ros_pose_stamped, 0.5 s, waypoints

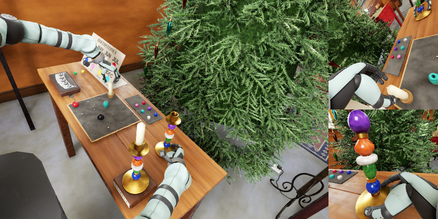R 579 -10 15, 2 80 -60, 100 -1 2, 38, tips 21 6 104, 19 75 106, 5 37 56. L 556 450 108, 0 0 -100, -86 50 0, 36, tips 13 -15 105, 20 -63 105, 6 -64 106. Base. Camera 172 -323 662, 56 52 -64, 76 -63 15
right_pose: {position: {x: 0.5789, y: -0.0096, z: 0.0150}, orientation: {x: -0.632, y: -0.632, z: -0.324, w: 0.309}}
right_gripper: {position: 0.0376}
right_thumb: {thumb_x: 0.0213, thumb_y: 0.0057, thumb_z: 0.1042}
right_index: {index_x: 0.0187, index_y: 0.0752, index_z: 0.1058}
right_middle: {middle_x: 0.0053, middle_y: 0.0368, middle_z: 0.0556}
left_pose: {position: {x: 0.5563, y: 0.4502, z: 0.1083}, orientation: {x: 0.498, y: -0.867, z: 0.000, w: 0.002}}
left_gripper: {position: 0.0356}
left_thumb: {thumb_x: 0.0131, thumb_y: -0.0154, thumb_z: 0.1046}
left_index: {index_x: 0.0204, index_y: -0.0633, index_z: 0.1054}
left_middle: {middle_x: 0.0056, middle_y: -0.0639, middle_z: 0.1057}
base: {forward: 0.0000, left: 0.0000, turn_left: 0.000}

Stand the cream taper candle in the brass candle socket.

right_pose: {position: {x: 0.5774, y: -0.0092, z: 0.0033}, orientation: {x: -0.635, y: -0.633, z: -0.313, w: 0.312}}
right_gripper: {position: 0.0233}
right_thumb: {thumb_x: 0.0127, thumb_y: 0.0112, thumb_z: 0.1043}
right_index: {index_x: 0.0128, index_y: 0.0672, index_z: 0.1057}
right_middle: {middle_x: 0.0053, middle_y: 0.0367, middle_z: 0.0557}
left_pose: {position: {x: 0.5584, y: 0.4499, z: 0.0877}, orientation: {x: 0.495, y: -0.869, z: 0.000, w: 0.005}}
left_gripper: {position: 0.0211}
left_thumb: {thumb_x: 0.0122, thumb_y: -0.0227, thumb_z: 0.1046}
left_index: {index_x: 0.0204, index_y: -0.0557, index_z: 0.1054}
left_middle: {middle_x: 0.0055, middle_y: -0.0546, middle_z: 0.1057}
base: {forward: 0.0001, left: -0.0001, turn_left: 0.000}
